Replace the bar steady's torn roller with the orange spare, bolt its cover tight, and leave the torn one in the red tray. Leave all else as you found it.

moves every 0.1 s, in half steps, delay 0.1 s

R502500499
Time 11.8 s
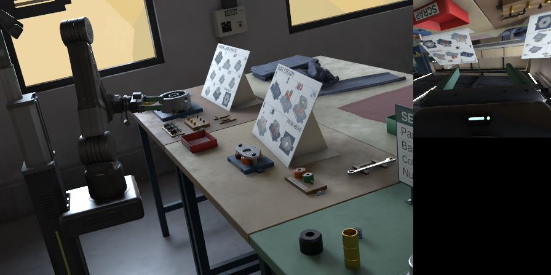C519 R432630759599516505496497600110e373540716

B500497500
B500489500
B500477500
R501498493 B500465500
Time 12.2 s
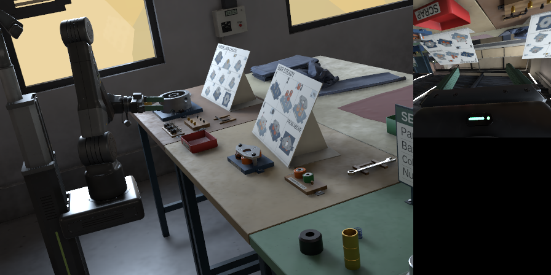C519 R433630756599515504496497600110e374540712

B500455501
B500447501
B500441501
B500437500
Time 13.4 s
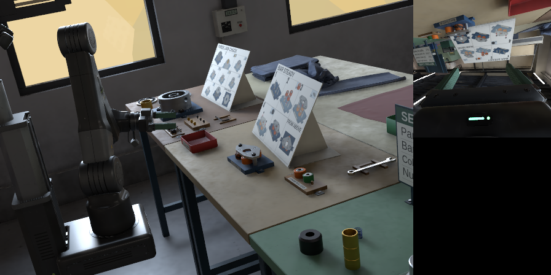C519 R450630687599516505495497600110e390540647

B500484501
hold
hold
hold
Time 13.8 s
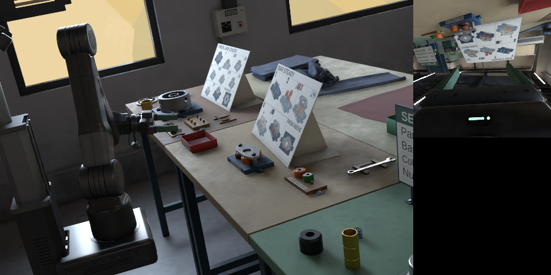C519 R451630682599516505495497600110e392540639

hold
hold
R504498495506504506500
R509498495515510515500
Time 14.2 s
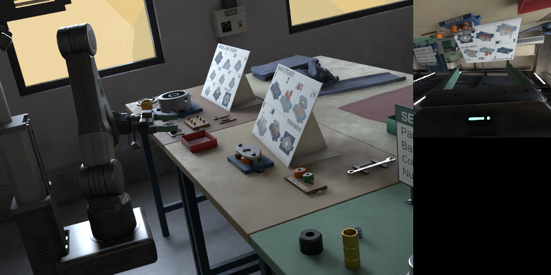C519 R451630682598517504496495600110e392540638

R513498491526518524500
R519498488536526531500
R522496486540534533500
R523496488541540535500
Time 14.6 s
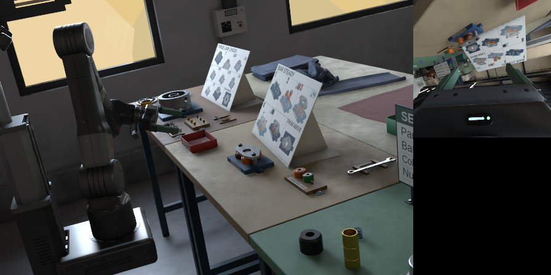C519 R455630680593537493518473595110e392538627

R521496489542544532500
R522496486543548529500
R522498486544552529500
R522498486546558528500
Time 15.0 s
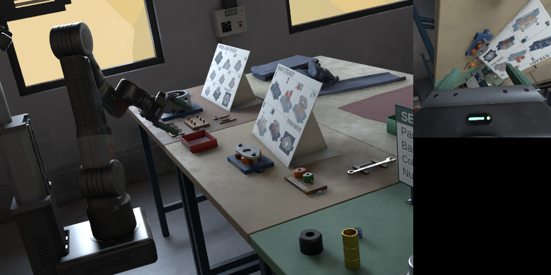C519 R459629678578559481551456573110e393537622

R524498485550564526500
R527500486555570523500
R527500483559578521500
R527500483558582519460
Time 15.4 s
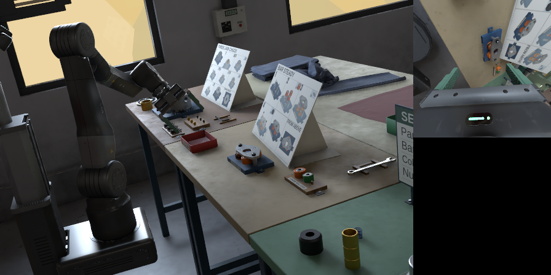C519 R465629675550583476587451510110e394537620

R527502483559586517460
R527504486558588512460
R526504484559588509500
R527504483560588507460
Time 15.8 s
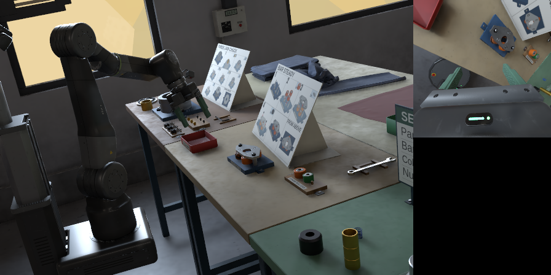C519 R471630672529595491572472437074e394537617

R529504482560588507460
R529506482557590506469
R533510480555590505500
R538514478554590503500
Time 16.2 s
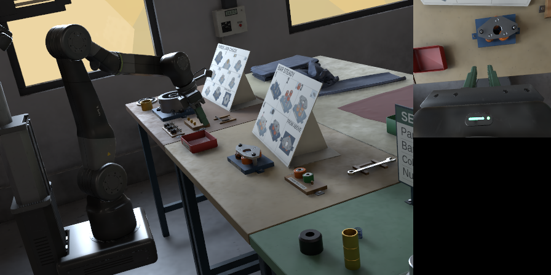C519 R477631668526596513523507403024e392537614

R547518473549590503500
R554522469544590506500
R560528468539590509500
R564530466533590512500
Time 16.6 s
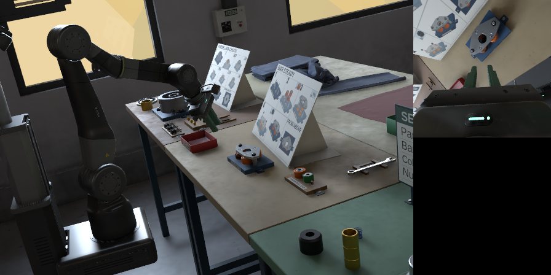C519 R489637662537590525451542423024e394537615

R566532463526590523500
R566532463516588535500
R560530468505578543500
R551526473497570545500
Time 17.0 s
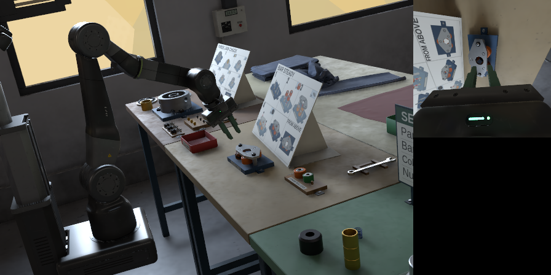C519 R501643655531594517412535469024e405538621

R545520474491562543500
R540518477489556540500
R529512482490542528500
R517506489493526517500
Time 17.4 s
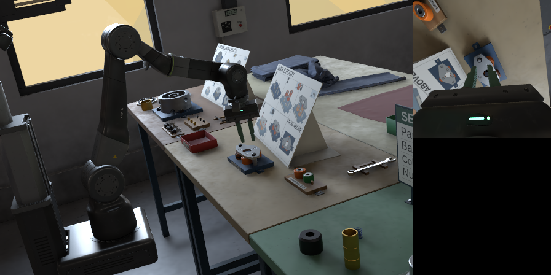C519 R511647650505600503401505511024e426544629

R504502495497512506500
R501500497
R499498498500500500500
hold
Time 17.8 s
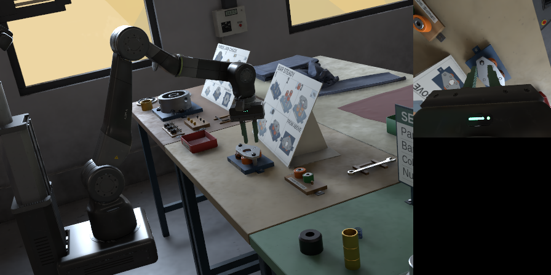C519 R513648649500600500402500519024e432547631

hold
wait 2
R496498500
hold
hold
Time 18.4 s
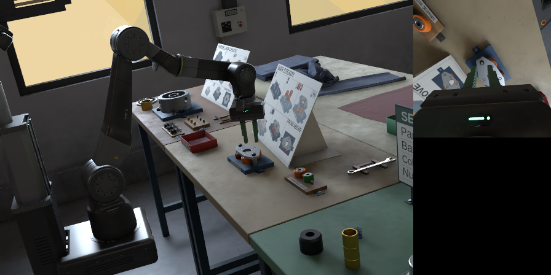C519 R513648649500600500402500519024e432547631

hold
R497506499
R498516501
R501532502
R501542502
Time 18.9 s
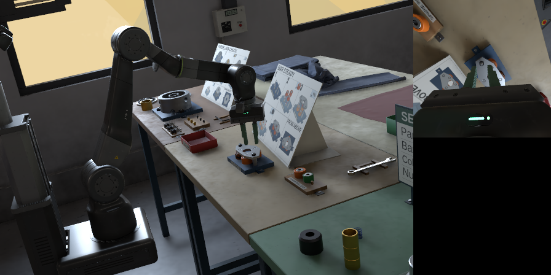C519 R513652649500600500402500519024e434548632

R500538500
R500528500
R497520499
R497516499
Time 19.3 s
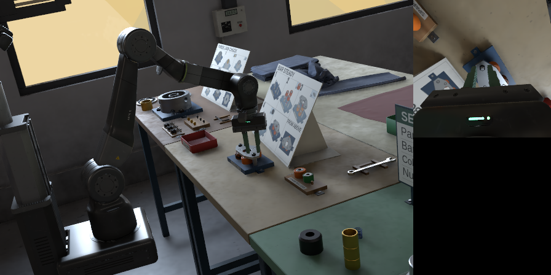C519 R513659650500600500402500519024e437549633

R497508499500498500500
hold
hold
R500498500500500500476
hold
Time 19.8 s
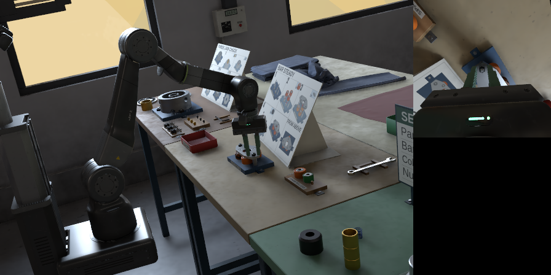C519 R513660650500600500402500518024e438550634

hold
hold
hold
hold
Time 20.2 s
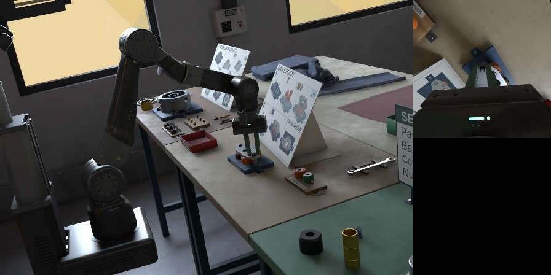C519 R513660650499600500402499518012e438550634

hold
hold
R499498498500456500500
R499498498500412500500
R499498498500394500500
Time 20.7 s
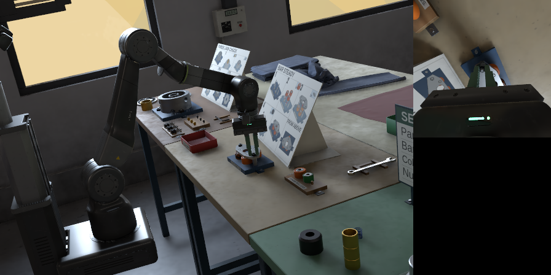C519 R513660650499600500401499487012e438550634

R499498498500392500500
R499498498502392499500
R497498499502394499500
R497498499499394498500
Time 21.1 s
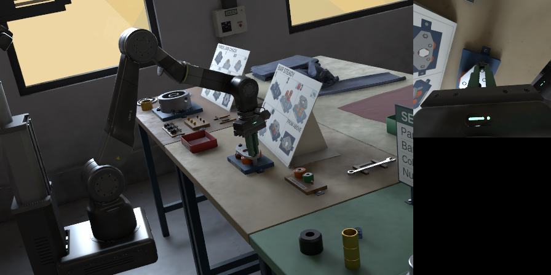C519 R513660650500600500440500420012e438550634

R497498499499392498500
R497498499500392500500
R497498499500394500500
R497498499500394500500
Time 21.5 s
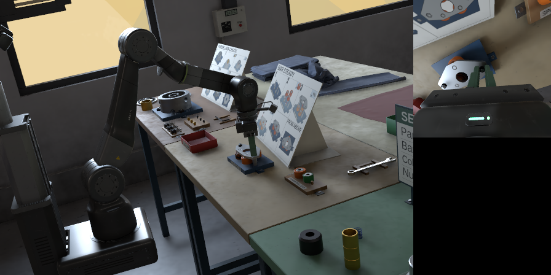C519 R513660650500600500506500400012e437550634

R499498498500392500500
R498498496498392501500
R498498496498392501500
R496498497500392500500
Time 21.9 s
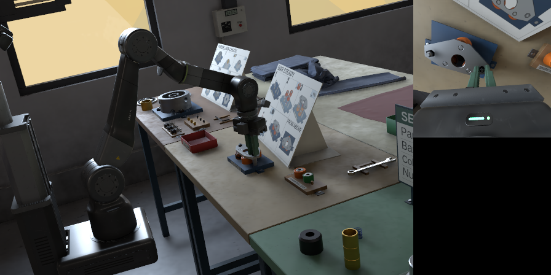C519 R513660650500600500576500435012e437550634

R496498497500394500500
R498498496500394500500
R498498496500392500500
R498498496500392500500
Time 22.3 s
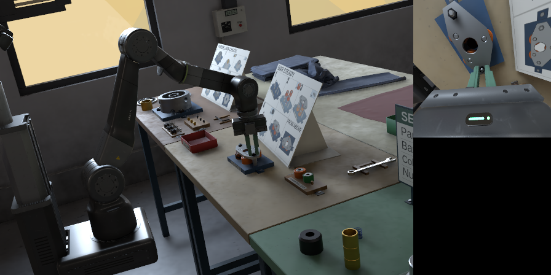C519 R513660650500600501600500509012e437550633

R498498496499394498500
R498498496499394498500
R498498496500392500500
R499498498500392500500
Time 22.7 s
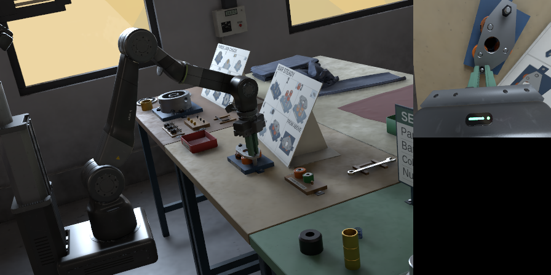C519 R513660650500600501563500577012e437550633

R499498498499400498510
R499498498499436498500
hold
hold
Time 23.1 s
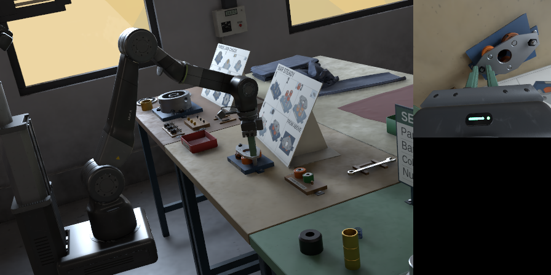C519 R513659650500600500510500599022e437550634

R497500499500508500500
R497500499500544500500
R497498499500586500500
R499498498500606500500
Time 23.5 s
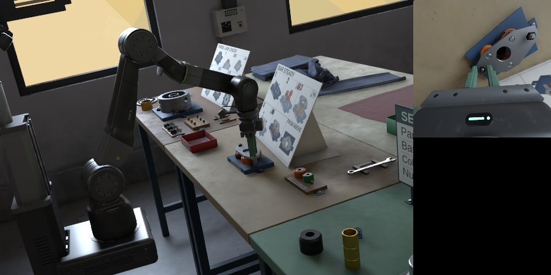C519 R513660650500600500541500591022e437550633

R499498498500608500500
R500498500500608500500
R497498499500608500500
R497498499500608500500
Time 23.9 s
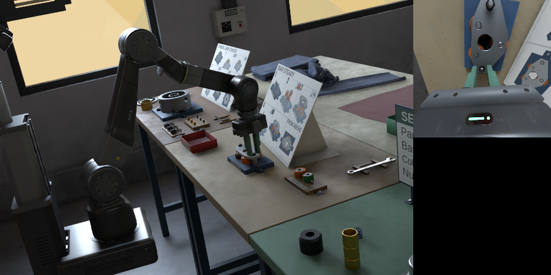C519 R513659650500600500590500543022e437550634

R497498499500608500500
R498500501500608500500
R497500499500608500500
R497498499500608500500
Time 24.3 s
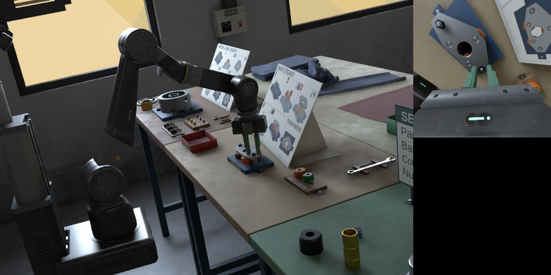C519 R513660650500600500593500464022e437550634

R499498498500608500500
R499498498500608500500
R499498498500608500500
R497498499500608500500
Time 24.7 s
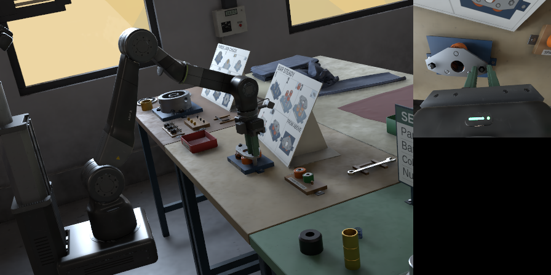C519 R513659650500600500530500405022e437550634

R497500499500608500500
R497500499500608500500
R497498499500608500500
R497498499499608498500
